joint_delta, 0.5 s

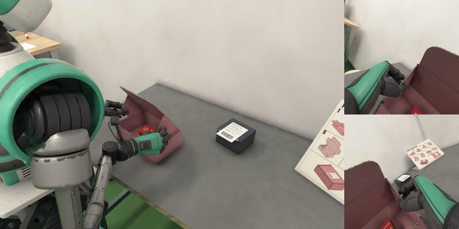R joints -16 21 -39 118 -76 -57 151, 414 -94 909, 86 37 -35, 46 -86 21, 3, tips 14 37 124, 23 59 128, 4 52 125, -12 46 121, -28 49 109. L joints 0 39 -54 120 -64 -72 161, 418 125 908, 86 -38 -34, -46 -87 -20, 1, tips 15 -39 124, 22 -57 127, 4 -52 125, -13 -47 121, -28 -49 109. Torso joints 315. Base. Camera -119 -643 1510, 61 56 -56, 68 -73 0

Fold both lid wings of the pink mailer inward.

R504500502497513507490515t500491499i500510498m500511500r500510500l500513500 L503499499497511506491499t499490497i498515495m501503499r501501499l500500500 B500500500
